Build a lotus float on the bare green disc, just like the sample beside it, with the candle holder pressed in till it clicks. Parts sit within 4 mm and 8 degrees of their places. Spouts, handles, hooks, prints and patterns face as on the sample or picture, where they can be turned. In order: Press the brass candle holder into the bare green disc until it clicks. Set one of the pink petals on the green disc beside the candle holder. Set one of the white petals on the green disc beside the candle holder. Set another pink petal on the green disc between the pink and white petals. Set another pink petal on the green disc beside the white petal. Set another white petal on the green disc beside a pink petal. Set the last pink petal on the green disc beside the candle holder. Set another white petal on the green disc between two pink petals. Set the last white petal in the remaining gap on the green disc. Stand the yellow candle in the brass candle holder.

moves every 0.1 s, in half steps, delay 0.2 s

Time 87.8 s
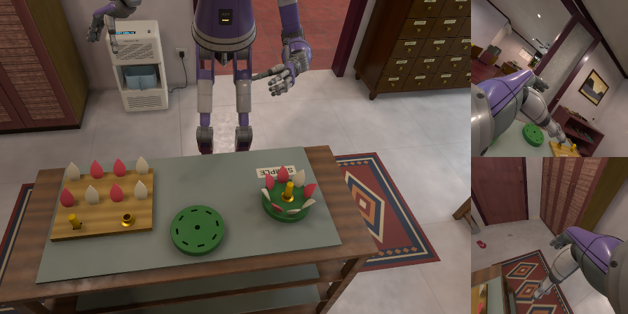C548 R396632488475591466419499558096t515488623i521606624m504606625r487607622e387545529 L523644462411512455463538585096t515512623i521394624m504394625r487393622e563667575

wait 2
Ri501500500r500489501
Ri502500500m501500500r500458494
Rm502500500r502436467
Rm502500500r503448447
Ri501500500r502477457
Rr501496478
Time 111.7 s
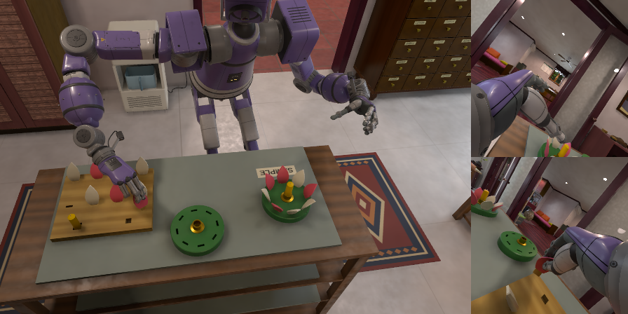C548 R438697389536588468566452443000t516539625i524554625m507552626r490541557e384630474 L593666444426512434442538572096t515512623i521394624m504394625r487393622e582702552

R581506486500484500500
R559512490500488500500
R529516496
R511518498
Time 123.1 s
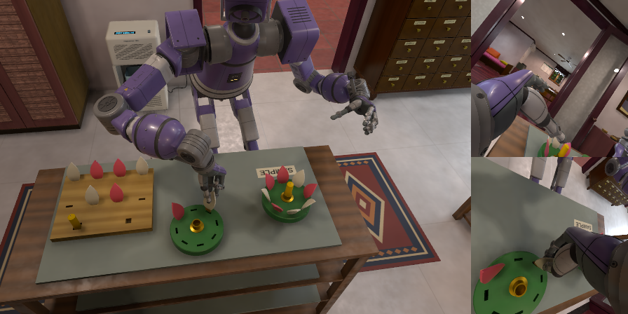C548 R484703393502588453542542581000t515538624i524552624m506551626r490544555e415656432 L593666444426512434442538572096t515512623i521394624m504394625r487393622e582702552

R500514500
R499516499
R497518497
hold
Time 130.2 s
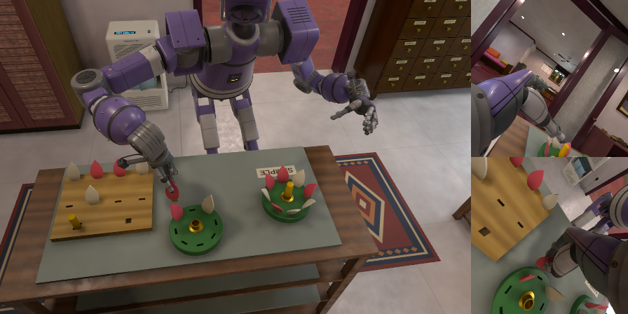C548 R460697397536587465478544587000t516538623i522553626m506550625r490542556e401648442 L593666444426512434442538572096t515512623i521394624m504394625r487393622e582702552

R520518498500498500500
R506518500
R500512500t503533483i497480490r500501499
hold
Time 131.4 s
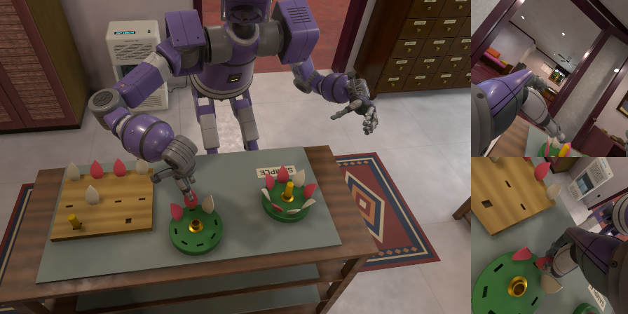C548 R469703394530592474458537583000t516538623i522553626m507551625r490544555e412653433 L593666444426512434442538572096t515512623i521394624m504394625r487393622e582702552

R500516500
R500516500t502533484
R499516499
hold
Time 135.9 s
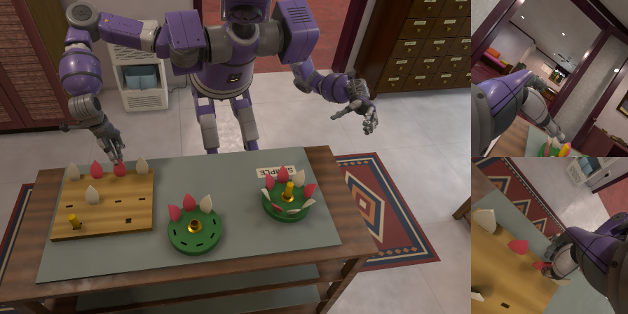C548 R404707431533582453488553584019t515530625i523564626m506565626r490540566e383621497 L593666444426512434442538572096t515512623i521394624m504394625r487393622e582702552

R503510494t500505500i500494500m500494500
Rt500505500i500494500m500494500
R500500500i500494500m500494500
Rt500500499i500494499m500494499
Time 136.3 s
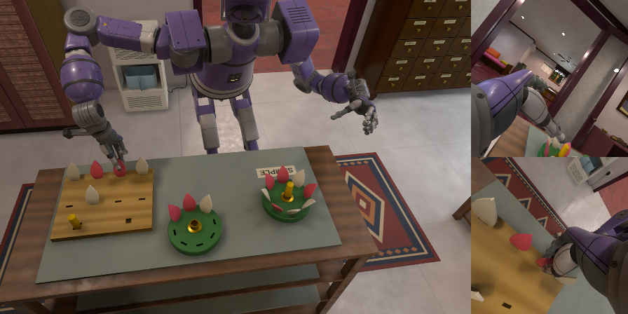C548 R405710430533582453488553584006t515535625i523556626m506557626r490540566e383622495 L593666444426512434442538572096t515512623i521394624m504394625r487393622e582702552

Rt501510496i499496498m500496497r500500499
R500498500t503525490i498491495m499491494r500500497
R500490500t505537482i496486492m499487491
R500476500t505536481i496483491m499485490r500500497
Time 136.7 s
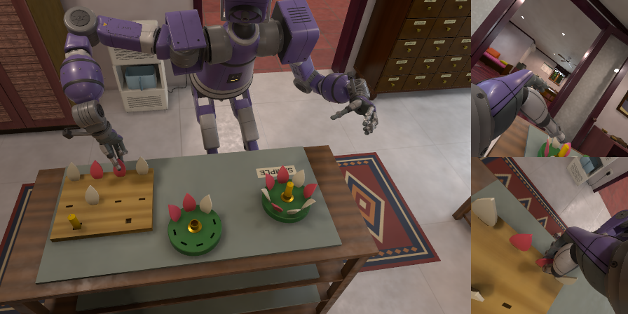C548 R405710430533582453488553584001t515537624i523553625m506553625r490540565e383622495 L593666444426512434442538572096t515512623i521394624m504394625r487393622e582702552

R503450500500506500500t505534482m500484490r500500497e502494523
R510428496500512500500e503492527
R532418485500522500500i496482491r500500497e502494509
R559420470503532500500r500501497
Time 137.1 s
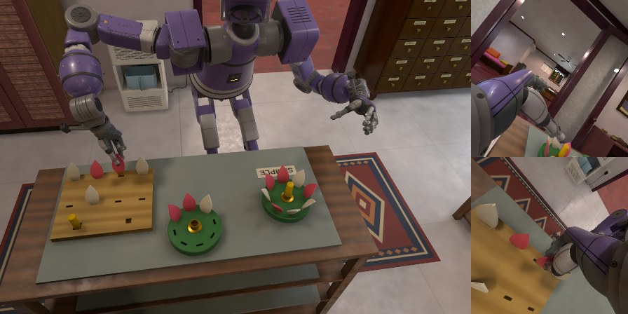C548 R406700429531582451492553584000t515539624i524553625m506553624r490540561e383621498 L593666444426512434442538572096t515512623i521394624m504394625r487393622e582702552

R581440459504538499500
R594464452504540499500i493484493r500501498
R599482448503540497500
R602494448503540497500r500501498
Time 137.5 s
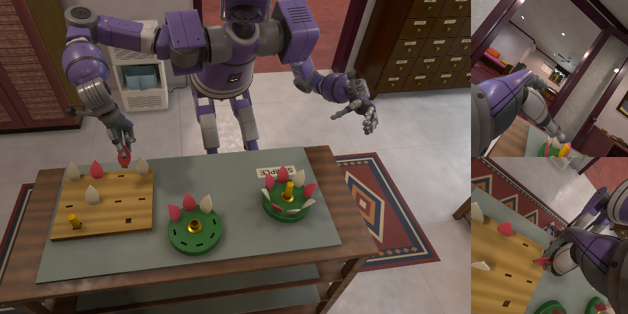C548 R421687421517583447514552585000t515539624i527551624m508554625r490541558e383622490 L593666444426512434442538572096t515512623i521394624m504394625r487393622e582702552

R597500450503540497500
R597500450503540497500
R596500448503540497500
R599500448503540497500t506535481i492485492r500501500
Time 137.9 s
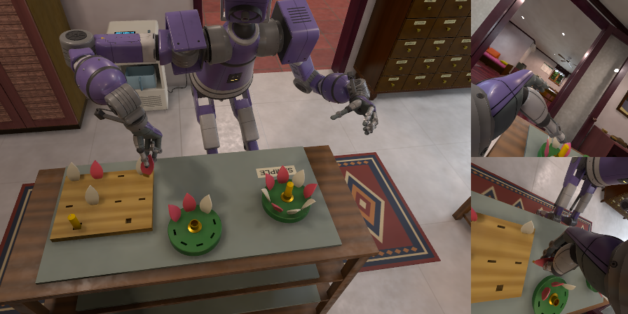C548 R442686410502584446538549578000t515539624i528551625m508554625r490542556e385632469 L593666444426512434442538572096t515512623i521394624m504394625r487393622e582702552

R597500450501540499500e554554399
R596500451501540499500
R597498450502540496500
R596500448502540496500t506533482i498480490m498485491
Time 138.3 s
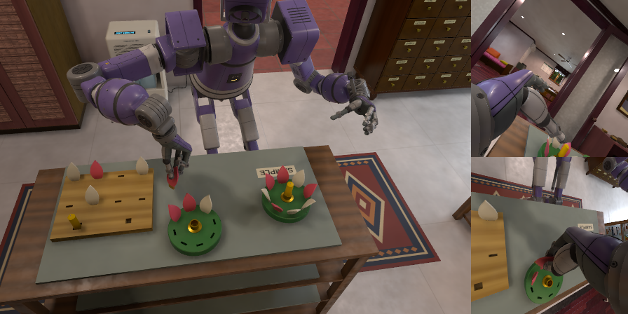C548 R462686399487585449560548564000t515540624i521554625m507553624r490543556e398645446 L593666444426512434442538572096t515512623i521394624m504394625r487393622e582702552

R596500448500540497500
R594504449500540497500
R593516451502540496500
R583532454502538496500
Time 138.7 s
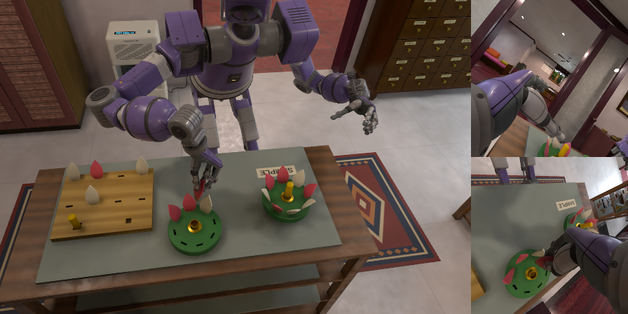C548 R482686389475586456577545544000t516539624i525553625m504553624r490543556e416651430 L593666444426512434442538572096t515512623i521394624m504394625r487393622e582702552

R554554470500532497500
R523566487499522499500
R504558496499512499500
R499540499t504533482
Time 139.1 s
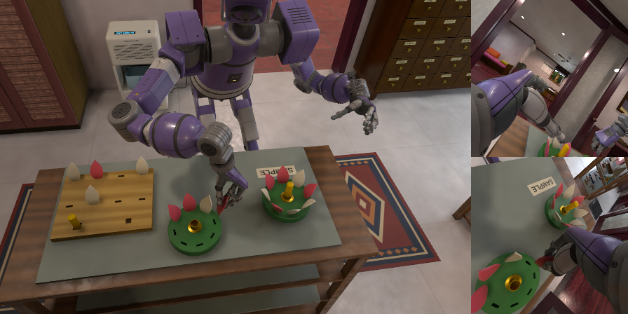C548 R495696382467587464586544526000t516539624i525553625m504553624r490543556e428656424 L593666444426512434442538572096t515512623i521394624m504394625r487393622e582702552

R497520500
hold
hold
hold
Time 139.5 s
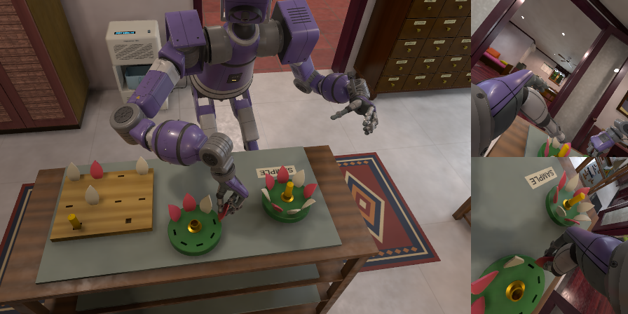C548 R494702382466587464587543524000t515539624i525553625m504553624r490543556e427658425 L593666444426512434442538572096t515512623i521394624m504394625r487393622e582702552

R492502500503494497500
R482504498507490496500
R479506498507490496500
R484506501506492497500
R490508501504496499500i494480489
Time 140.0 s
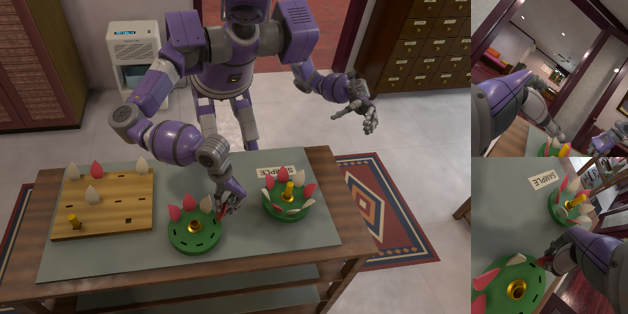C548 R492702382469589465586541529000t515539624i525553625m504553624r490543556e425658426 L593666444426512434442538572096t515512623i521394624m504394625r487393622e582702552

R497510500
R499514499
R500516500
R499514501
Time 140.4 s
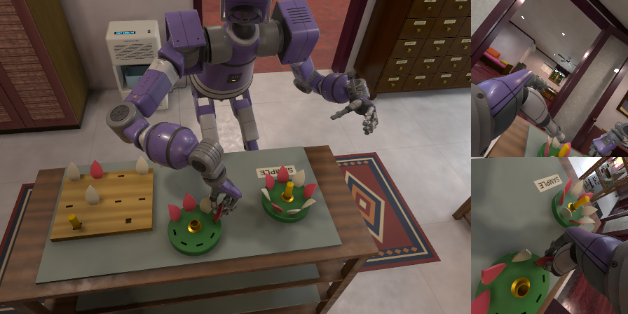C548 R490704382471590467586539532000t515539624i523553625m504553624r490543556e424659427 L593666444426512434442538572096t515512623i521394624m504394625r487393622e582702552

R499514501
R499512499
R499510499
hold
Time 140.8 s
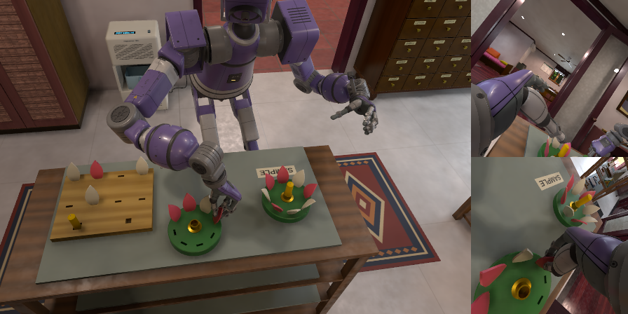C548 R490706382471590466586540532000t514539624i523553625m504553624r490543556e424660427 L593666444426512434442538572096t515512623i521394624m504394625r487393622e582702552

hold
R496514501
R496520501
R494522500
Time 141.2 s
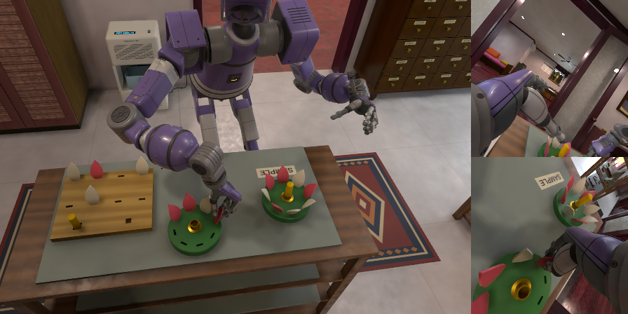C548 R490707382471590466586540532000t514539624i523553625m504553624r490543556e424660427 L593666444426512434442538572096t515512623i521394624m504394625r487393622e582702552

R494522500
R494518500
hold
hold
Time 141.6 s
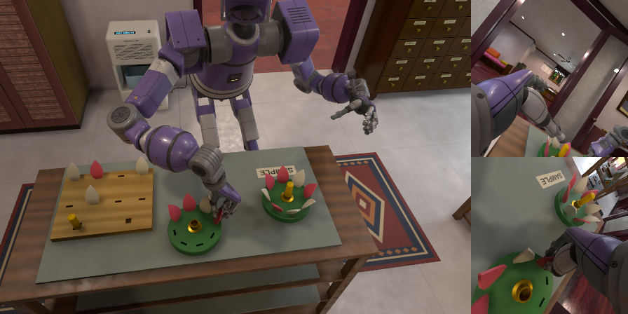C548 R490708382472590466586539532000t514539624i523553625m504553624r490543556e424661428 L593666444426512434442538572096t515512623i521394624m504394625r487393622e582702552

R497508500t502518493i498490495m501492496
R500498500t500500501i500499500m500499500
R503488503t500499500i500501500m500501500
R505476506t500499500i500501500m499501500e499484496
R511450512500498500500t500499499i500502499m499502499
R512434516500498500500t500498499i500502499m500502499
